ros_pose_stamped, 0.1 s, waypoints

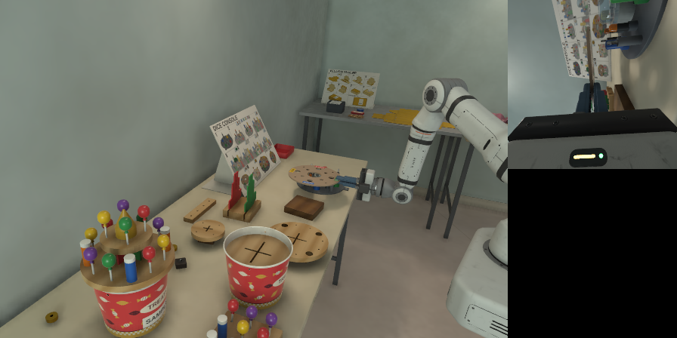R 641 -224 91, 96 29 0, -1 1 -100, 5. Base. Camera 114 943 642, 58 -72 -39, -77 -64 4
pose: {position: {x: 0.6413, y: -0.2236, z: 0.0914}, orientation: {x: -0.566, y: 0.426, z: -0.417, w: 0.569}}
gripper: {position: 0.0047}
base: {forward: 0.0000, left: 0.0000, turn_left: 0.000}

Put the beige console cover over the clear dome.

pose: {position: {x: 0.6682, y: -0.3183, z: 0.0914}, orientation: {x: -0.566, y: 0.427, z: -0.416, w: 0.570}}
gripper: {position: 0.0000}
base: {forward: 0.0004, left: 0.0001, turn_left: -0.001}
